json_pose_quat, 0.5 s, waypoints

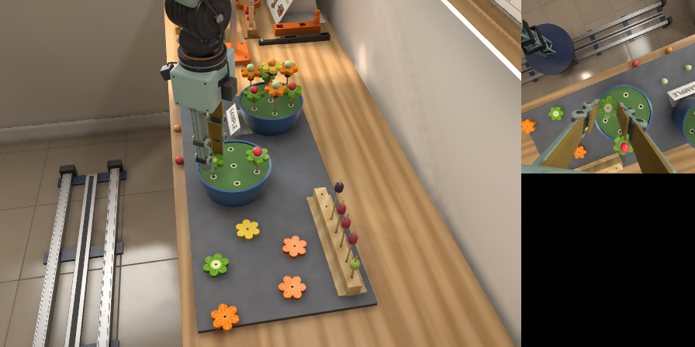R 559 403 949, 0 0 -100, 50 87 0, 45. Camera 534 -356 1648, 12 69 -71, 99 -17 1
{"arm": {"position": [0.559, 0.403, 0.949], "rotation": [0.001, -0.259, -0.966, -0.001], "gripper": 0.045}}

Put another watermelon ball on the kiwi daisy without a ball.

{"arm": {"position": [0.559, 0.403, 0.950], "gripper": 0.062}}
